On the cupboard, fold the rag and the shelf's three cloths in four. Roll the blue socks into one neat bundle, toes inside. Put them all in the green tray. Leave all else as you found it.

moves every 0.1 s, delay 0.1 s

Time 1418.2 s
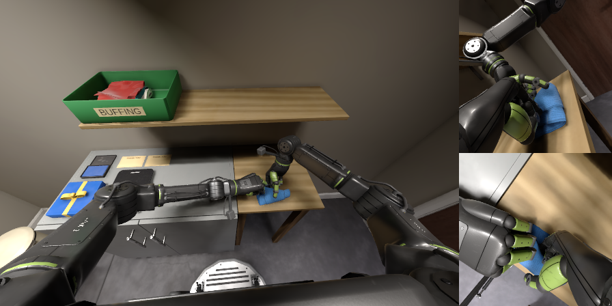C548 R546649328495559420484579559022t515521625i515574625m507543574r490540566l479539559e598597290 L537652330559579517424561479000t521456580i518455624m506457574r490460566l478462560e426598293

Ri500498500
hold
Ri500498499 Li499497501
Ri500499499 L499500499
R499499500502500500500 L499501499500500499500i499496501
R499498502503500501500t500499500i500501500 L500502499
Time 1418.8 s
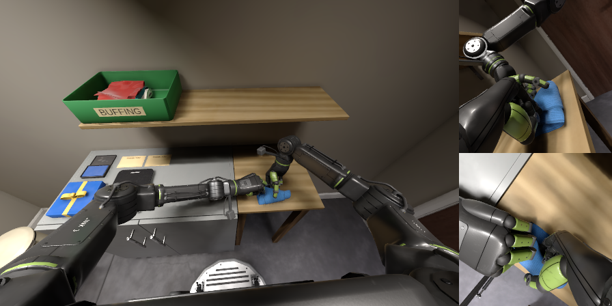C548 R546649328495560420484579559021t515521625i515572625m507543574r490540566l479539560e598597290 L537652330559579517424561479000t521456580i517453624m506457574r490460566l478462560e426598293

R500498503504501501500i500502500 L500502499
R500498504506501501500t500498500i500502500 Li499496501
R499497505507501502500i500502500 L499500498
R499498504507500502500t500498500i500502500 Li499495502
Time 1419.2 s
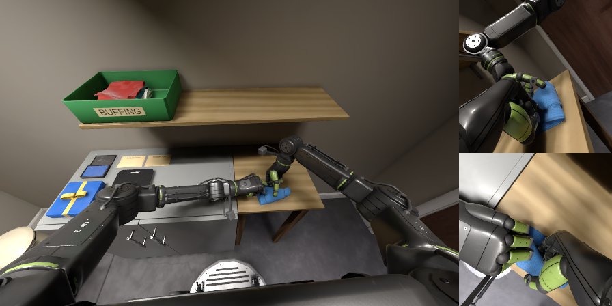C548 R546649330494565425483574565024t515520625i515574625m507543574r490540566l479539560e599596289 L537653330559579517424561479000t521456580i517453624m506457574r490460566l478462560e427599293

R500498502508500501500 L499499499
R500498501509500501500t500497500i500502500
R500497500509500501500
R499497499509500501500t500496500i500503500 Li500501500
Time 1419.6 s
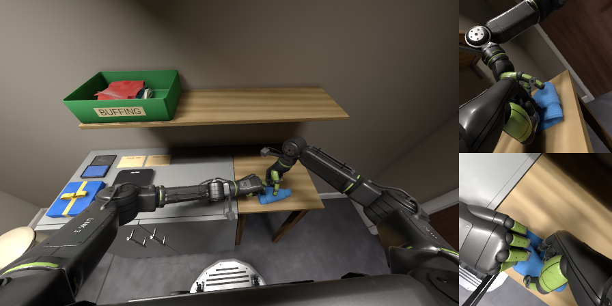C548 R546649332492574433481565574027t515517625i515577625m507543574r490540566l479539560e603596286 L537653330559579517424562479000t521456580i517449626m506457574r490460566l478462560e427599293

R499497498510499501500 Li500503499
R500497498511499501500t500496500i500504500
R500497498512499501500
R500497497513498501500t500497500i500504500 Li500499500
